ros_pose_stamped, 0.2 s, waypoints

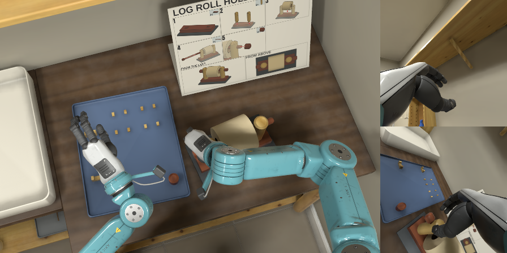R 468 -128 185, 4 -16 -99, 98 21 1, 43, tips 15 18 124, 21 75 125, 4 77 125. L 596 92 355, 95 -9 -31, -32 -38 -87, 46, tips 16 -16 124, 21 -77 126, 4 -77 125. Base. Camera 163 67 1370, 30 -16 -94, -46 -89 0
right_pose: {position: {x: 0.4680, y: -0.1285, z: 0.1850}, orientation: {x: 0.626, y: 0.775, z: -0.050, w: 0.067}}
right_gripper: {position: 0.0433}
right_thumb: {thumb_x: 0.0151, thumb_y: 0.0178, thumb_z: 0.1243}
right_index: {index_x: 0.0211, index_y: 0.0755, index_z: 0.1252}
right_middle: {middle_x: 0.0042, middle_y: 0.0767, middle_z: 0.1252}
left_pose: {position: {x: 0.5963, y: 0.0920, z: 0.3554}, orientation: {x: -0.659, y: 0.472, z: -0.507, w: 0.294}}
left_gripper: {position: 0.0463}
left_thumb: {thumb_x: 0.0155, thumb_y: -0.0159, thumb_z: 0.1242}
left_index: {index_x: 0.0212, index_y: -0.0772, index_z: 0.1258}
left_middle: {middle_x: 0.0038, middle_y: -0.0773, middle_z: 0.1251}
base: {forward: 0.0000, left: 0.0000, turn_left: 0.000}

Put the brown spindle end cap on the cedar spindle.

right_pose: {position: {x: 0.4611, y: -0.0852, z: 0.1569}, orientation: {x: 0.576, y: 0.794, z: -0.102, w: 0.164}}
right_gripper: {position: 0.0458}
right_thumb: {thumb_x: 0.0149, thumb_y: 0.0167, thumb_z: 0.1244}
right_index: {index_x: 0.0211, index_y: 0.0761, index_z: 0.1253}
right_middle: {middle_x: 0.0042, middle_y: 0.0770, middle_z: 0.1251}
left_pose: {position: {x: 0.6148, y: 0.1163, z: 0.3910}, orientation: {x: -0.661, y: 0.439, z: -0.526, w: 0.306}}
left_gripper: {position: 0.0466}
left_thumb: {thumb_x: 0.0154, thumb_y: -0.0150, thumb_z: 0.1247}
left_index: {index_x: 0.0213, index_y: -0.0773, index_z: 0.1258}
left_middle: {middle_x: 0.0043, middle_y: -0.0772, middle_z: 0.1248}
base: {forward: 0.0003, left: 0.0001, turn_left: 0.000}
